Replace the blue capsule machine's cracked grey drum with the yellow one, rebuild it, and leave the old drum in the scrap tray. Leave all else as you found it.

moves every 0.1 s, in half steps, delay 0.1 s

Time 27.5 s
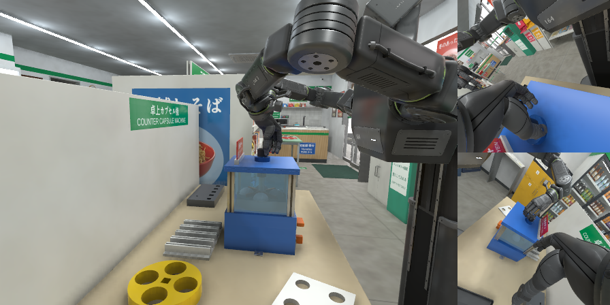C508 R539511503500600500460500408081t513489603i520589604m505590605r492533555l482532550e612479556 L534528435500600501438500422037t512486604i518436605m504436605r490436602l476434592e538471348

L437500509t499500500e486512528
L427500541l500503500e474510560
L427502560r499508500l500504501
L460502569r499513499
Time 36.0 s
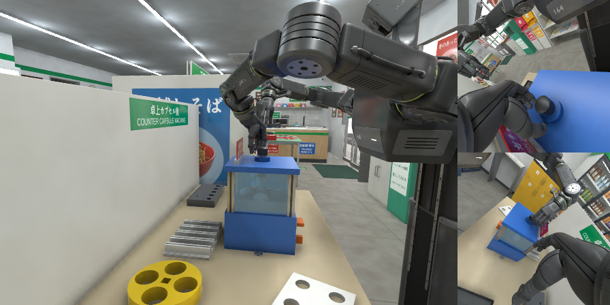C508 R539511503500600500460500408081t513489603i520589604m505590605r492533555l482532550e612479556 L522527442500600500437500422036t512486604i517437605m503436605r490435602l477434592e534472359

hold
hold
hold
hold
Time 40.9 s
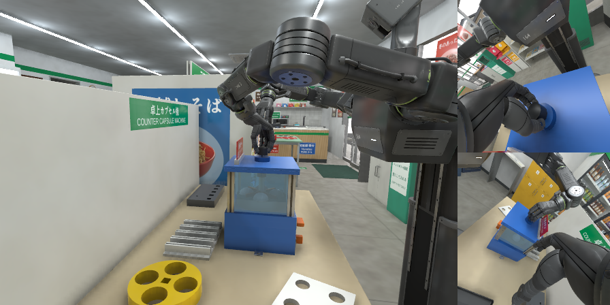C508 R539511503500600500460500408081t513489603i520589604m505590605r492533555l482532550e612479556 L526527439500600500411500455025t513478604i518440605m503441605r489445602l477443592e532475364

L502498498500420500500t501489497i499508498
L503498497500404500500e527462434
L503496497500398500500t500486497i499509498
L502496498500396500500t501484496i499510498
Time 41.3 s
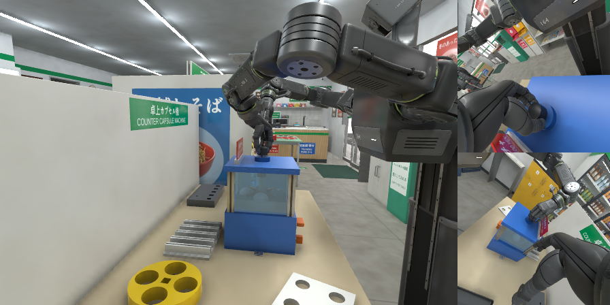C508 R539511503500600500460500408081t513489603i520589604m505590605r492533555l482532550e612479556 L526527439500600500433500426025t513479604i518441605m503441604r489446602l477444592e535471356

L502496498502396500500t501483495i500511497m500504499e543416471
L502498500502396500500
L502494500502414500500t501482494i499513497m500506499r500501500l500502500
L502488500502446500500
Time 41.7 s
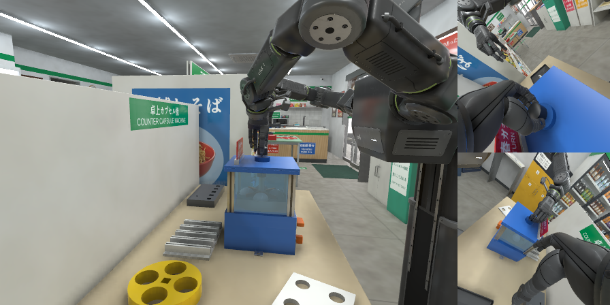C508 R539511503500600500460500408081t513489603i520589604m505590605r492533555l482532550e612479556 L526527439500600499488499401024t513478604i518441605m503441605r489446602l477444592e542458350

L502486500
L500490498
Lt501483495i500511497m501504499
Lt501481495i500512497
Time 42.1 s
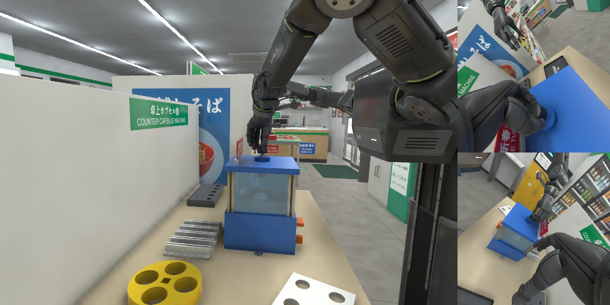C508 R539511503500600499460500408081t513489603i520589604m505590605r492533555l482532550e612479556 L527526439500600500511500401024t513478604i517441605m503442605r489447602l477446592e547448353

Lt500487497i500509498m501503499
hold
hold
hold
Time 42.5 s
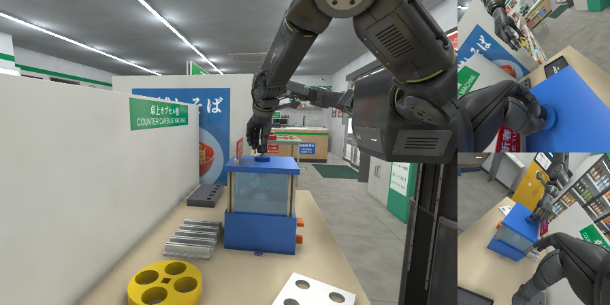C508 R539511503500600500460500408081t513489603i520589604m505590605r492533555l482532550e612479556 L526526439500600500511500401025t512479604i518441606m504441605r489447602l477446592e547448353

hold
hold
R499502477500512500500t500505501i500492501m500494500 L502476498
R493504456500526500500t500511501i500486501m500489500 L499450494
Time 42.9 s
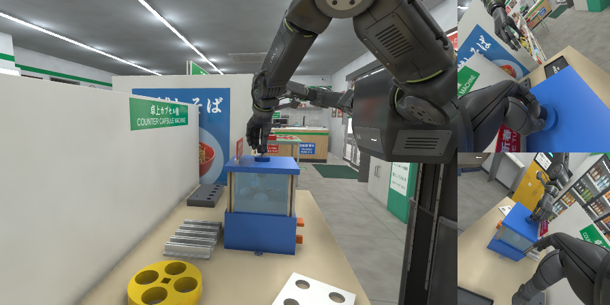C508 R539511503500600500460500408081t513489603i520589604m505590605r492533555l482532550e612479556 L526526439500600500511500401025t512479604i518441606m504441605r489447602l477446592e547448353

R487510428500542500500t500511501m500488500 L489424477
R484512406500554500500t500505500i500496500m500495500 L478414452502500502500t503487497m500504499e527504441
R483512394500560502500t500505500i500498500m500495500 L462432422
R482512387500564502500t500506500i500497500m500497500l500501499e435442471 L449460399t503485496i499510497m500505498e520550410
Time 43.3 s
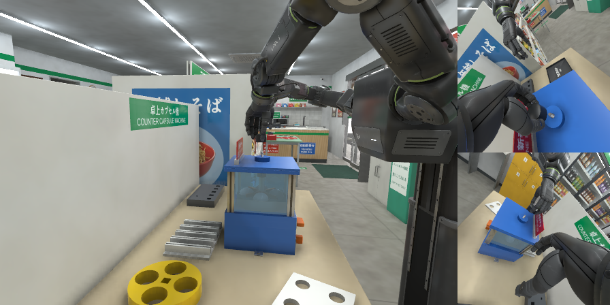C508 R537513494501600500443500418064t513500605i520576605m505578605r492533555l482532550e609477555 L525515437500600500511500401025t512479604i518441606m504441605r489447602l477446592e550448347

R482514387500564502500t501520499i499489500m500490499r500501498l500500498e419430458 L439498386t502483495i499511497
R480516387498564502500t500505500i500498500m500497500r500501500l500500499e405420440 L437528386502500502500t502481494i499512497m500505498
R480516387498566502500t500495500i500503500m500501500r500500501l500500501e392422423 L445562396
R479514389500566502500l500500501e382424402 L454586412
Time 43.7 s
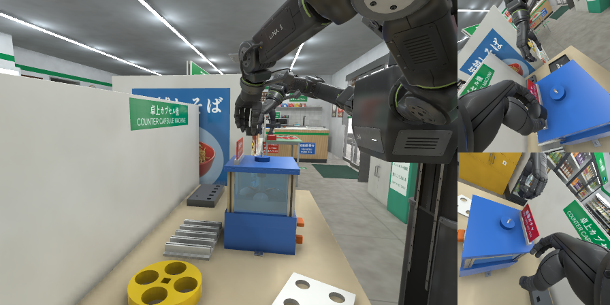C508 R533516475501600501417501445043t513514604i519569606m505571605r492534554l482533549e596466549 L515512419498600501511501401024t513478604i518441605m503442605r489447602l477446592e553457332

R481514389500566502500e378432383 L463604426500500502500e498574463
R481514389499564504500m500501500e382442367 L467614437e494578470
R481514391497564503500e392454357 L472622443499500504500
R484514396498560502500e413456348 L473622447
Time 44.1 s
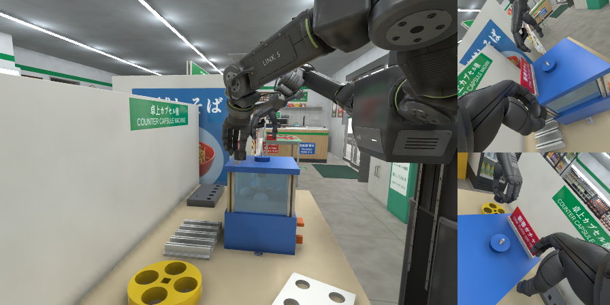C508 R530518457501600501402501480057t513504605i520574605m505574605r492534555l482533550e577454530 L507528406498600502511502401024t513478604i518441606m503442605r489447602l477446592e554469325

R486512415498550502500e442456362 L475622447
R493508439500538502500e472458387 L474620449
R497504467500522502500e489472430 L476622452501500504500
L477624456
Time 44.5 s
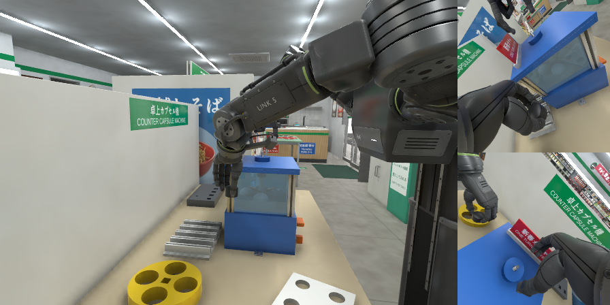C508 R527521441500600500401500511058t513504605i520574605m505574605r492534555l482533550e565446507 L502549396496600502511502401024t513478604i518441606m503442605r489447602l477446592e553480322

L481628465
L486630472
L490626481499498504500e485572521
L497616487e487568524
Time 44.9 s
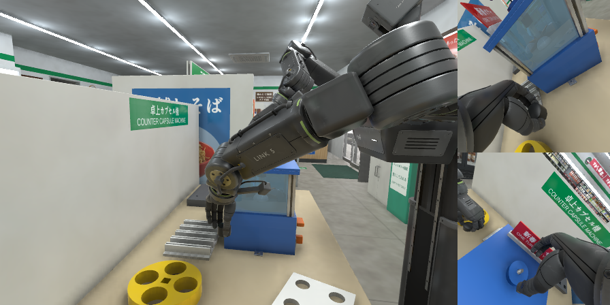C508 R526521439500600500401500515058t513504605i520574605m505574605r492534555l482533550e565444503 L499571389495600502510503401024t513478604i518441606m503442605r489447602l477446592e551493323

L499592494e489554522
L502568500502500502500e491546521
L502550502
L502538502
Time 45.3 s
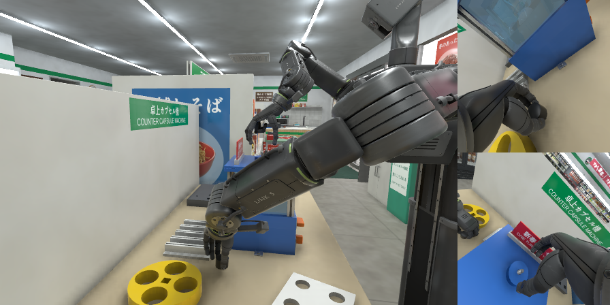C508 R526521439500600500401500515058t513504605i520574605m505574605r492534555l482533550e565444503 L498589387494600503511503401024t513478604i518441606m503442605r489447602l477446592e549503327

L502524502
hold
hold
hold
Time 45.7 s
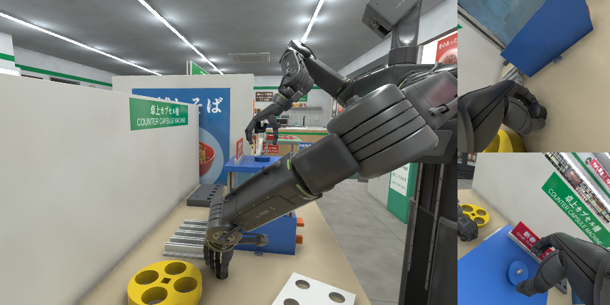C508 R526521439500600500401500515058t513504605i520574605m505574605r492534555l482533550e565444503 L498594387494600503511504401024t513478604i518441606m503442605r489447602l477446592e549507328

hold
hold
hold
R501500504 Lt501483495i499513496m501506498
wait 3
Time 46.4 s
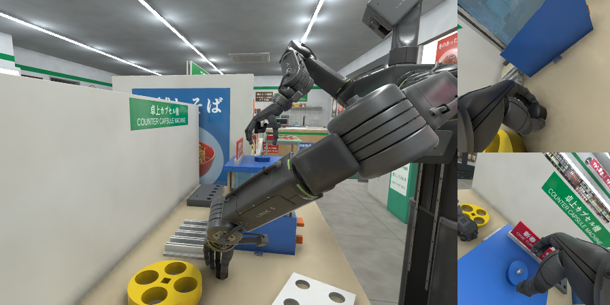C508 R526521439500600500401500515058t513504605i520574605m505574605r492534555l482533550e565444503 L498594388494600503511504401024t513478604i518441605m504442605r489447602l477446592e549507328

R503498503
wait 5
R502518500
R502536500
R502550500
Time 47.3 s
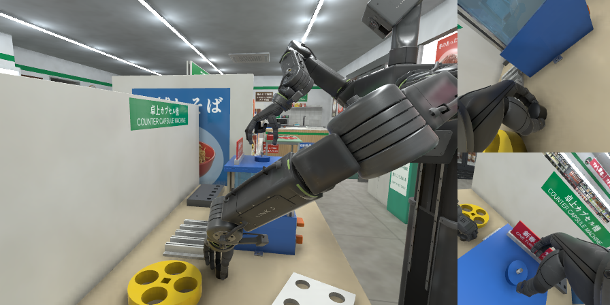C508 R526521439500600500401499515058t513504605i520574605m505574605r492534555l482533550e565444503 L498594388494600503511504401024t513478604i518441605m504442605r489447602l477446592e549507328

R502550502
R504544501
R503534503
R504522501
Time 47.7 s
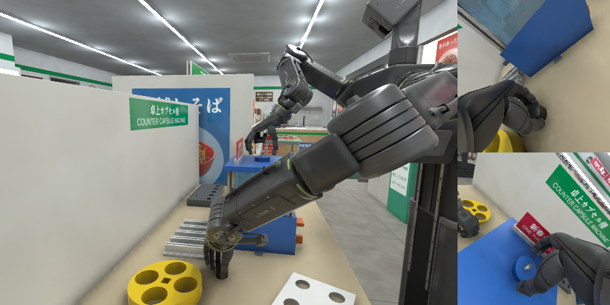C508 R526530439500600500401500515058t513504605i520574605m505574605r492534555l482533550e561448501 L498594388494600503511504401024t513478604i518441605m504442605r489447602l477446592e549507328

hold
hold
hold
R502498502
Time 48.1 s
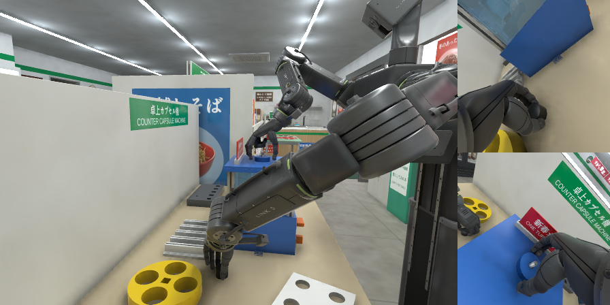C508 R527533439500600500401500515058t513504605i520574605m505574605r492534555l482533550e560450501 L498594388494600503511504401024t513478604i518441605m504442605r489447602l477446592e549507328

hold
Rt500505500i500495500m500494500 Lt501491498i500506499m500503499
Rt500511500i500490500m500489500 Lt500499500i500501500m500501500
Rt500511500i500489500m500488500 Lt500501500i500499500m500499500r500499500l500499500
Rt500511500i500489500m500489500 Lt500501500i500498500m500498500r500498500l500498500
Rt499500500i500500499m500499500 Lt500502500i500498500m500498500r500497500l500497500
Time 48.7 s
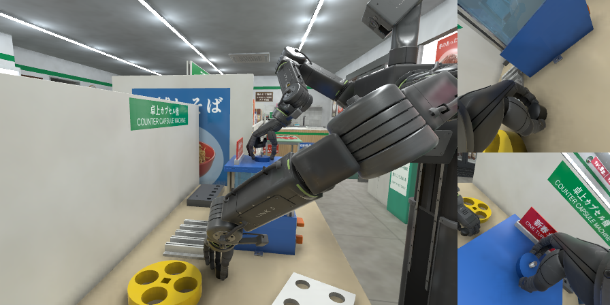C508 R527532439500600500401500515042t513511605i520565606m505565606r492534555l482533550e560450501 L498594388494600503511504401027t513480605i518440605m504441605r489446602l477445592e549507328

Rt500510498i500497499m500497498r500500499l500500499 Lt500502500i500497500m500497500r500496500l500496500
Rt501520496i499493498m500493497r500500497l501500498 Lt500509500i500492500m500492500r500488500l500488500
Rt502525494i499489498m500489496 Li500494500m500494500r500489500
Rt501523495m500488497r500500498l501500498 Lt500506500r500492500l500491500
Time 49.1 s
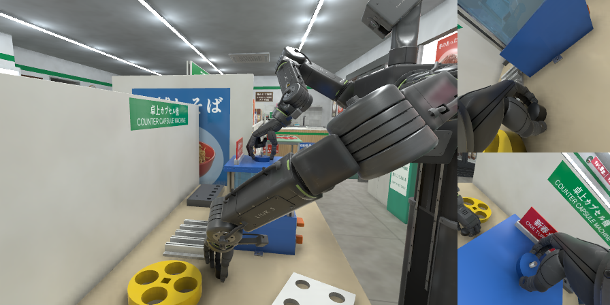C508 R527533439500600500401500515040t513512604i520565605m505565605r492534554l482533549e560450501 L498594388494600503511504401039t513485605i518434605m504434605r489437602l477436592e549507328

Rt501520496i499489498r500500498l501500498
Rt500516497i499490499m500490498r500500498
Rt500519496m500489497r500500498l500500498
R502488500t500522495i499489498m500488497r500500498l500500498e506490499
R502470502t501525495i499488498m500487497r500500498e516480503
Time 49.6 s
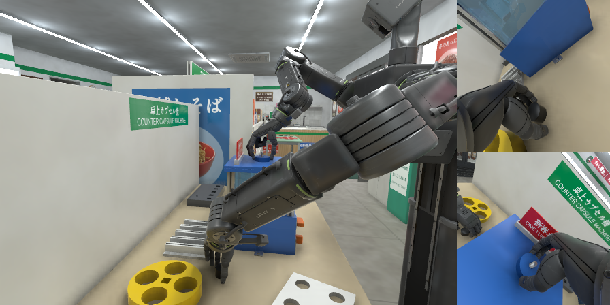C508 R527533439500600500401500515040t514512604i520564605m505565605r492534551l483533546e560450501 L498594388494600503511504401044t513489605i518432605m504433605r489432602l477430592e549507328

R502450502r500500498l500501498 L504486501
R503436503m500487496r500501498 L504466501
R503426503 L504442501498502500500
R503422505 L503424503498508500500
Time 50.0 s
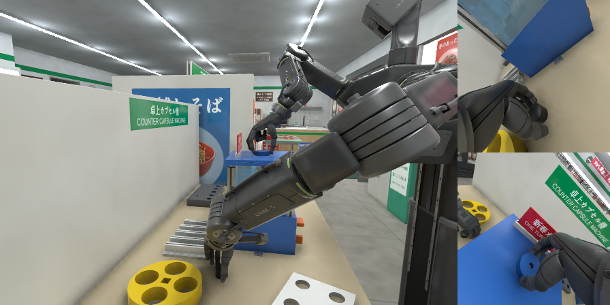C508 R526526439500600500401500515039t513512605i521564605m505565606r492534549l482533544e563446502 L498592387494600503511504401044t513489605i518432605m504433605r489432602l477430592e549505328

R492428525 L505404507498514500500e501444488
R477442558 L507384514498520500500e500438490
R461462594t502525494r499501499l500501499 L511368523498526498500e497434495
R452478616 L517364534498528498500
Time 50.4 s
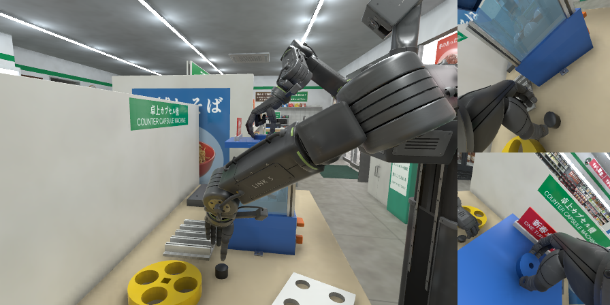C508 R525515443500600500401500515039t513512605i521564605m506565605r492534548l482534544e568443508 L498577388494600503505503400044t513489605i518432605m504433605r489432602l477430592e550497325

R450492624e540530589 L521364546498530498500
R450500626e539534582 L527368555498530498500
R450508624e537538574 L530372560498530498500
R450518622e532544569 L533374565498528498500
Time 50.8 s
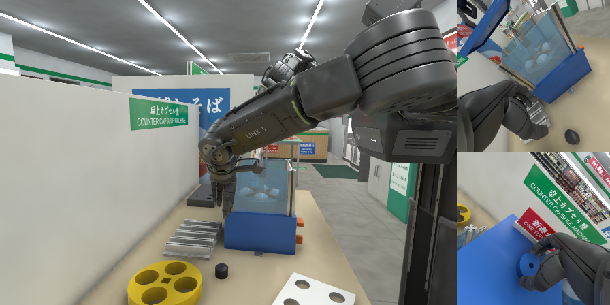C508 R516513463500600500401500515039t513512605i521564605m506565605r491535547l482535543e575447523 L501555395495600503488502401044t513489605i518432605m504433605r489432602l477430592e550486325

R451534620 L532374567498528498500
R452546616e516570559 L534376569497528497500
R455562609 L537384576497530495500
R459576602 L541396585498532498500e470450563
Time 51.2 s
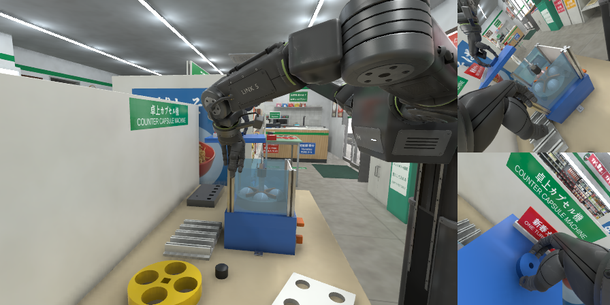C508 R507518483500600500401500515039t513512605i521564605m506565605r491535547l482535543e580455535 L506534406496600502472501404044t513489605i518432605m504433605r489432602l477430592e547477329

R461586592e500578535 L548416599498532498500e465454574
R465594584t503525494i498488497r500501500 L555442613498532498500e463462586
R466600579 L559468622498530498500e458478597
R469604577e491570514 L560492626499530496500e458490605
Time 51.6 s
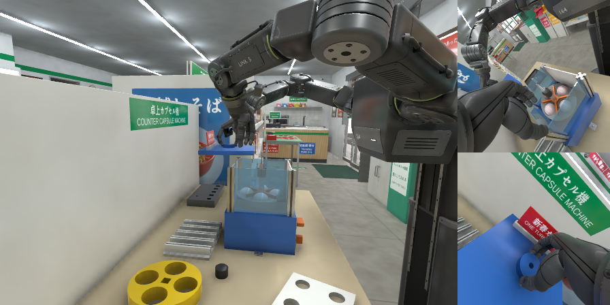C508 R500532499500600500401500515039t513512605i521564605m506565605r491535547l482535543e581468542 L513518422498600501454500411044t513489605i518432605m504433605r489432602l477430592e542469341

R467606575e490574510 L552520606500528498500e463508594
R469606575e487572505 L537548572500524498500e470524573
R468604573e480562496 L521568535500516498500e478534542
R468602571e472556488 L510574510
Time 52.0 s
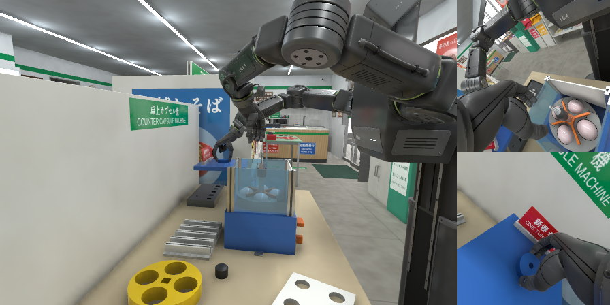C508 R494550513500600500401500515039t514512605i521564605m506565605r491536547l482535543e580480544 L521520441500600500440500420044t513489605i518432605m504433605r489432602l477430592e536469356

R468602569e469554481 L504572499e492526508
R468602571e470566479 L503570497e491538504
R473594559e472570477 L503566497e490540506
R480580543 L502560498e490542506
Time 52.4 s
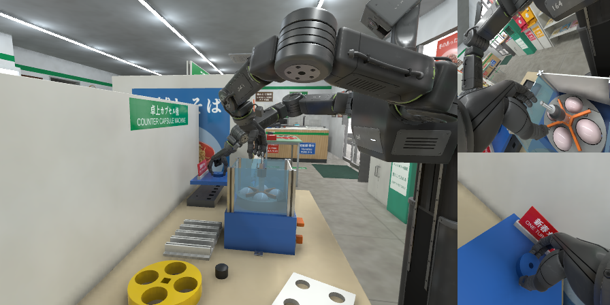C508 R488568526500600500401500515039t514512605i521564605m506564605r491536547l482535543e576489542 L522533442501600500437500422044t513489605i518432605m504433605r489432602l477430592e534474359

R489562522 L503546497e495526505
R495548505 Le497514503
R499532496
L503500497
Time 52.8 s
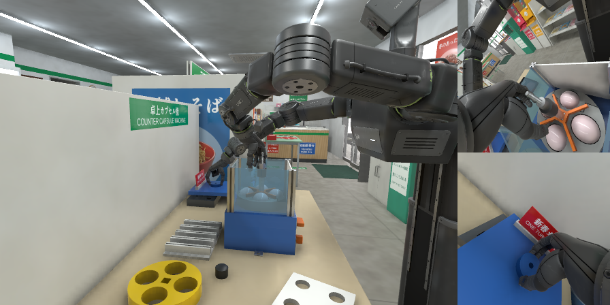C508 R485581532500600500401500515039t514512605i521564605m506564605r491536547l482535543e573498539 L522542442501600500437500422044t513489605i518432605m504433605r489432602l477430592e533479359

hold
hold
hold
hold
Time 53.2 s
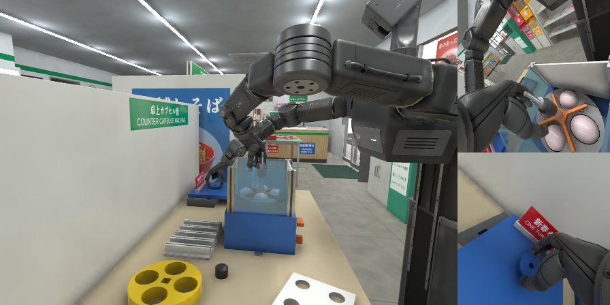C508 R485583532500600500401500515039t514512605i520563605m506564605r491536547l482535543e572499538 L522542442500600500437500422044t513489605i518432605m504433605r489432602l477430592e532479360

hold
L505500495500508500500
L508502493500520500500
L515504489502536500500
L518506485502548500500
L520506486500554500500
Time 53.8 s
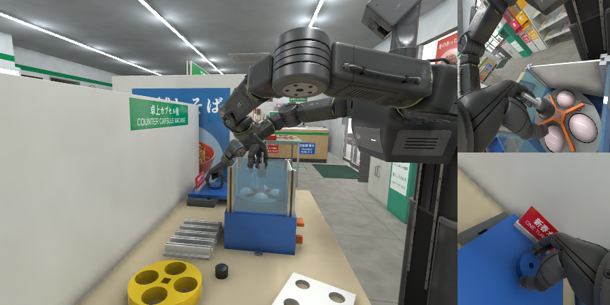C508 R485583532500600500401500515039t514512605i520563605m505564605r491536547l482535543e572499538 L523542441501600500430500428044t513489605i518432605m504433605r489432602l477430592e532480360

L519506488500550500500e494510529
R502500498 L514504491500538500500
L512502492500524500500
hold
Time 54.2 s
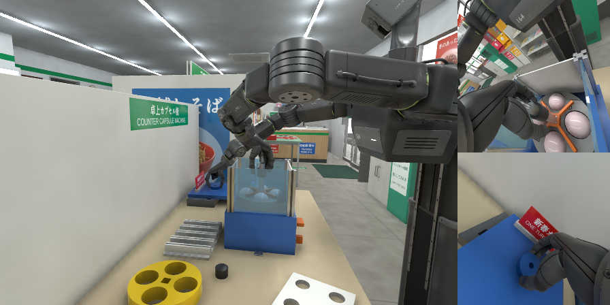C508 R485583532500600500401500515039t514512605i520563605m506564605r491536547l482535543e572499538 L526543440500600500413501451044t513489605i518432605m504433605r489432602l477430592e531483364

hold
hold
Lt500496500i499503500m500502500r500503500l500501500
Lt500494500i499505500m500505500r500505500l500504500
Li500505500r500505500
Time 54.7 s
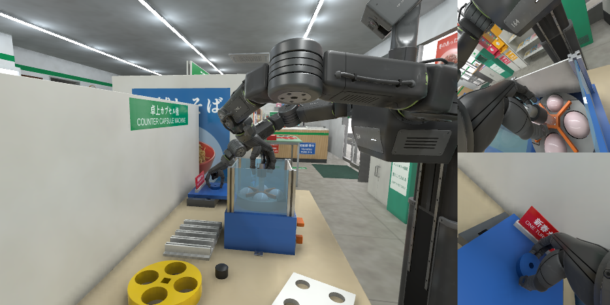C508 R485583532500600500401500515039t514512605i520564605m506564605r491536547l482535543e572499538 L527543439500600500410501455043t513489605i518433605m504433605r489433602l477430592e531483365

Lt500495500i500505500m500505500r500505500l500503500
Lt500496500i500506500m500505500r500505500l500503500
Lt500496500i500506500m500505500r500505500l500503500
Lt500496500i500506500m500505500r500505500l500503500
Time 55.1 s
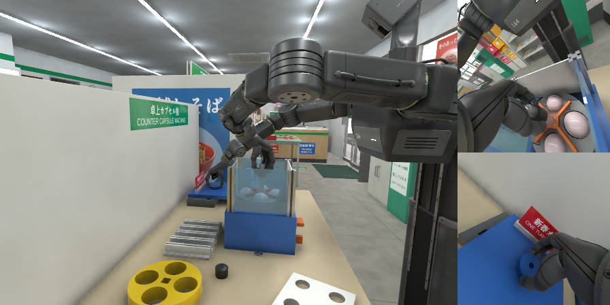C508 R485583532500600500401500515039t514512605i520564605m506564605r491536547l482535543e572499538 L527543439500600500411501455030t513482605i518440606m504440605r489440602l477435592e531483365

Lt500496500i500506500m500505500r500505500l500504500
Lt500499500i500502500m499500500r500506500l500505500
L500500498t501481494i500510497m500504498l500509500
Lt504464484i499519492m500509496
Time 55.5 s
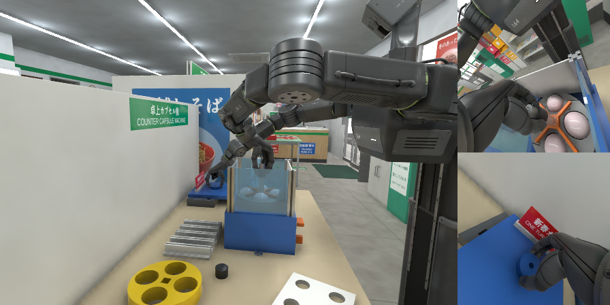C508 R485583532500600500401500515039t514512605i520564605m506564605r491536547l482535543e572499538 L527543439500600500411501455024t513480605i518444606m503443606r489446602l477440592e531483365

Lt506456474i499525488m501513495
L502498498500496500500t506458475i499526488m501513495
L502498498500472502500t506458474i499528487m501515494r500502500l500502500
L504498501500444502500t506458475
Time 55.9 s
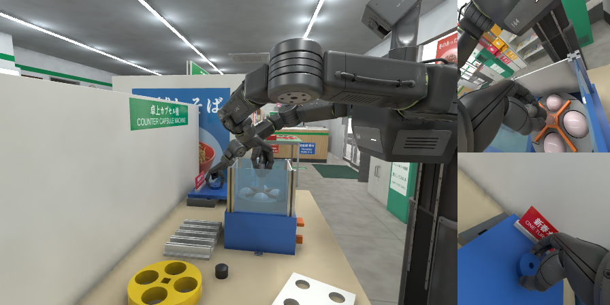C508 R485583532500600500401500515039t514512605i520563605m505564605r491536547l482535543e572499538 L526544439501600500411501455020t513476604i517444605m503443605r489449602l477447592e531483365

L504498499500422500500e514478444
L502498500500412500500
L502498500500410500500
L500498502502410500500t514459474i497525488m501517493e523446462
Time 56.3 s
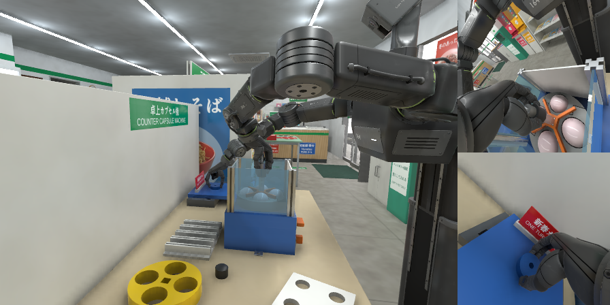C508 R485583532500600500401500515039t514512605i520563605m505564605r491536547l482535543e572499538 L527544439500600500433500425019t506475603i520446605m503442605r489450602l477448592e533480357

L497498503502410500500
L495496503502414502500t521459475m500518493
L494496501502438502500e518436504
L494496501502466500500t521459474i497524489m499518492
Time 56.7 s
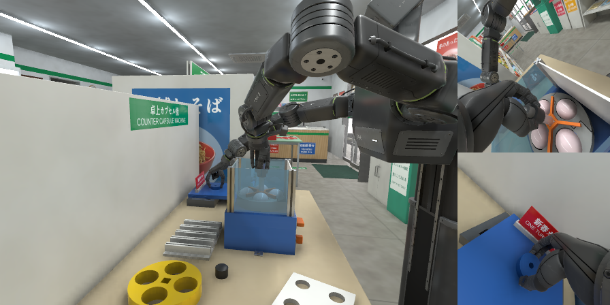C508 R485583532500600500401500515039t514512605i520564605m506564605r491536547l482535543e572500538 L528544439501600500478500402018t502475603i520447605m505442605r489450602l477448592e537469352

Rt500525494i498488498m500487496
L502498498500496500500t509458474i498529487m501515494
L504498499
Lt503460475i498531485m501513494
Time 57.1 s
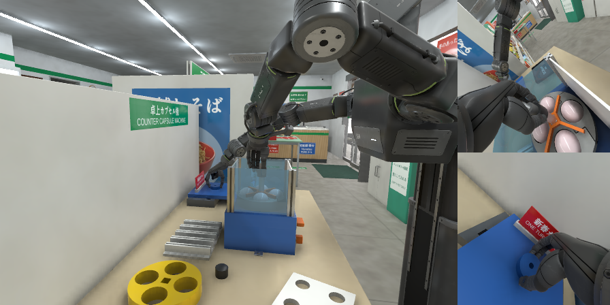C508 R485583532500600500401500515039t514512605i520563605m506564605r491536547l482535543e572499538 L526543439501600501493501400018t519475604i518442606m502445605r489450602l477448592e538465352

hold
Rt500513498i499494499m500493498 Lt500477491i499517495m501506497
Rt501500500i500499500m500499500 Lt501500500i499500500m501500500
Rt500499500i500501500m500501500 L508498508498510500500t500501500i500499500m501499500r500499500l500499500
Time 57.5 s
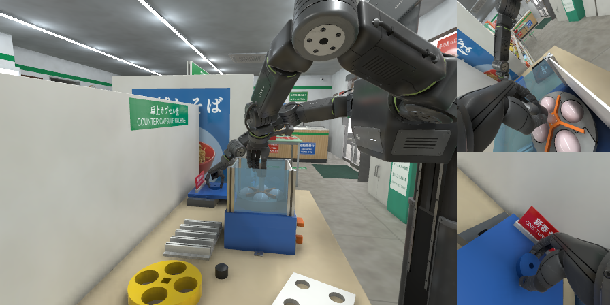C508 R485583532500600500401500515040t513511604i520564605m506564605r491536547l482535543e572499538 L526543439500600501494501400019t519476604i518442606m502445605r489450602l477448592e538464352

Rt500499500i500502500m500502500 L518496522498524500500t500501500i500499500m500498500r500498500l500498500
R504488499t500499500i500502500m500502500 L535494516500540500500t500500499i500498500m500498500r500497500l500497500
R502470498t500498500i500503500m500502500 L554494489500548502500t501499499i500497500m500497500r500496500l500496500
R511450494500494500500t500493500i500508500m500508500r500500501l500500502 L551496456500550500500t498503499i500493499m500492500r500488500l500490500
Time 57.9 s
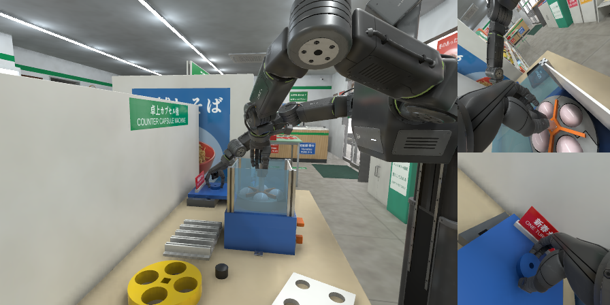C508 R485582532500600500401500515045t514509605i520566605m506567605r491536547l482535543e572499538 L530543441500600500480500402028t519482604i518440606m502443605r489448602l477446592e537468353

R528434484500482500500t499494500i500508500r500498505l500499503 L527498432500550500500t496506500i500496499m501493500l500490500e510544445
R550422470500468500500t499496500r500499504l500498505 L487500440500550500500t495505500m501496500r500492500l500492499e504546464
R569416458500452500500t499499500l500499503 L449500472500550500500t496501501e488544508
R583414451500442500500r500499503l500500503 L428500511500544500500i500501500e472544551
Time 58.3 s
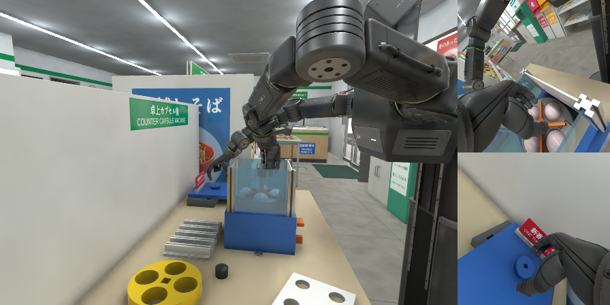C508 R490571529499600500400499504058t513503605i520574605m506574605r491535551l482533547e577494543 L533543432500600500452500412037t515486604i518436605m503436605r490434603l477435592e538474346

R590414446498436500500 L421498542500530500500l499501500e467534577
R590414444498436498500r500499503 L442500557500516500500r499510499e473520578
R591414442498434498500l501500501 L486502564t499500500i499502500m499510499r500506499e481506569
R593414441498434498500 L528502547i497508500r500501500e491496539
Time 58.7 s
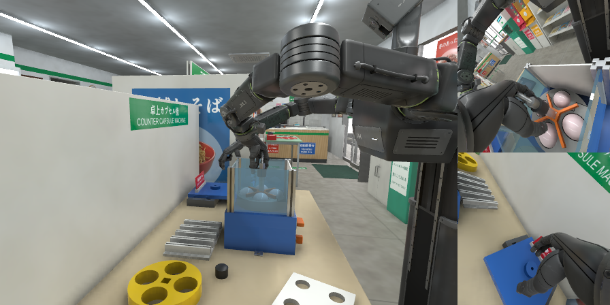C508 R505557521499600500405499469059t513503605i520574605m506575605r491533554l481533549e591487551 L522542439500600500437500422040t513485605i519431606m503435605r490436602l477434591e533480355

R595410441498434500500 L558498515m500501500e502486502
R598408444498434500500l500500501 L565496473i500501500e512482466
R596408443500434498500 L560496442i501499500m500499500r500499500
R595410443500434498500 L543500427t507494500
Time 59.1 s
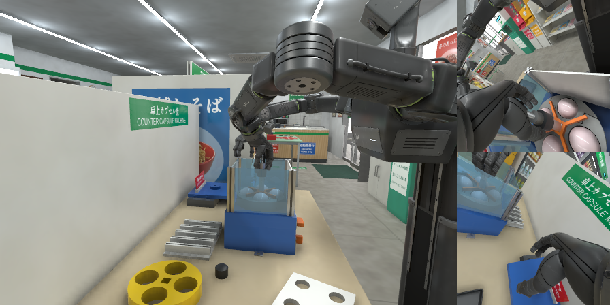C508 R520542512499600500423499436059t513503605i520574605m506575605r491533555l482533550e604485555 L530543441500600500437500422042t506492604i517437605m504437605r490436602l477434591e533479358

R592412445498436498500 L514498427t506492500
R580422452498442498500 L478500450t502498500
R564440463498454498500 L451500489t499500500e497508503
R542460475498468498500 L435500525t499501500e482510543
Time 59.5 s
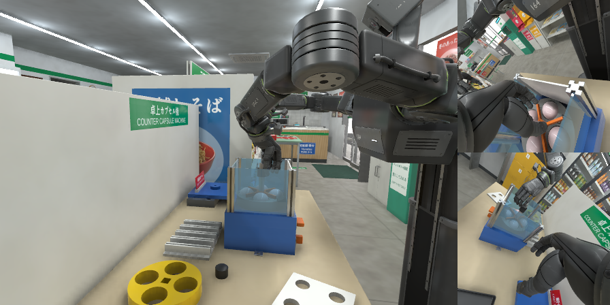C508 R535528503499600500451500413059t513503605i520574605m506575605r491533555l482533550e611485556 L532542431500600500437500422036t514484605i518436606m504436605r490435602l477434591e537478347

R523480487 L428500550r499504500e475512566
L445500562r499511499e479508567
R497498495 L485502566m498510499r499507499e485500560
L528502547i498508499r500501500
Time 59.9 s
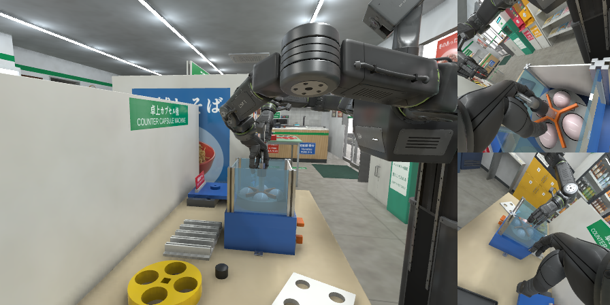C508 R539525502500600499460499408059t513503605i520574605m506575605r491533555l482533550e612484556 L522542439501600500437500423040t513485605i519431606m504434605r490437602l477434591e533480356

L558498515m500501500
L567496474
L562496442i500500501r500499500
L543498427t506494500e524488429
